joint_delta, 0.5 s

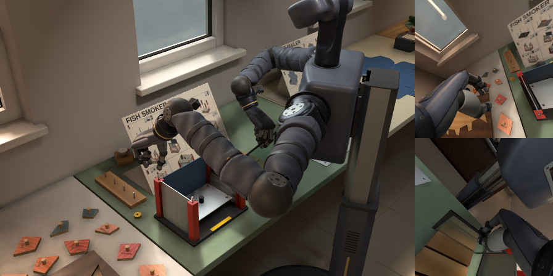R joints 69 43 -86 131 109 -74 -82, 243 -72 166, 1 18 -98, -94 32 5, 0, tips 15 37 124, 23 50 125, 6 52 124, -10 40 61, -21 39 55. L joints 59 93 -42 123 87 -69 23, 441 379 331, -1 0 -100, -98 17 1, 22, tips 15 -28 124, 24 -66 125, 7 -66 125, -10 -40 66, -22 -39 60. Torso joints 759. Base. Camera -74 1307 1062, 30 -79 -53, -94 -35 -1

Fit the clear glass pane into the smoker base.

R610460582526615502639500t502518494i499495498m499496498r500501496l500501497 L500500500500498498501500i500501500m500500500r500500500l500500500 B500500500
